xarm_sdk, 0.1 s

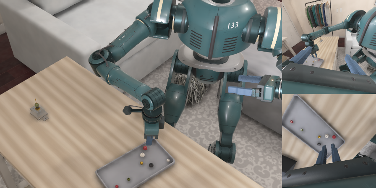R 488 -163 99, 2 -6 -100, -96 -27 0, 16. L 377 102 335, -20 -95 -24, -90 28 -33, 110. Base. Camera 1274 7 1119, -69 -18 -70, -25 97 0
right.set_servo_cartesian([488.0, -162.9, 98.8, 180.0, -3.3, -74.5])
right.set_gripper_position(124)
left.set_servo_cartesian([377.2, 102.2, 335.1, -125.9, -65.6, -158.7])
left.set_gripper_position(850)
base.move(0.0, 0.0, 0.0)

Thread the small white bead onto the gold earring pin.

right.set_servo_cartesian([496.7, -115.9, 74.8, 180.0, -0.8, -75.5])
left.set_servo_cartesian([377.4, 102.3, 334.9, -125.9, -65.6, -158.7])
base.move(0.0, 0.2, 0.0)
